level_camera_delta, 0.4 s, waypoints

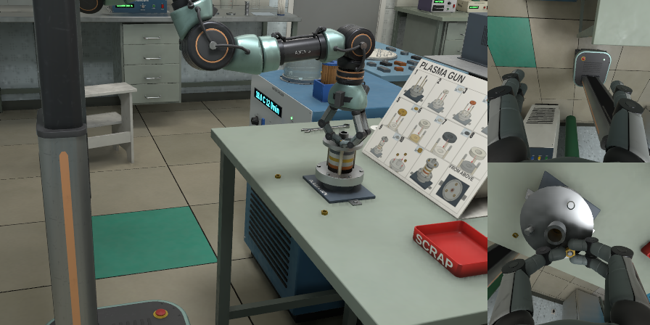R 243 432 1211, 0 100 0, 79 0 -62, 2, tips 0 -12 129, 12 7 130, -12 8 130. L -149 329 1729, 0 100 0, 30 0 -95, 126, tips 0 75 145, 12 -74 147, -12 -74 147. Base. Camera 554, 2 37 93, 100 -4 0

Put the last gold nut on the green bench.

R500497499500471500498t500504498i500496497m500495497 L500500500 B500500500
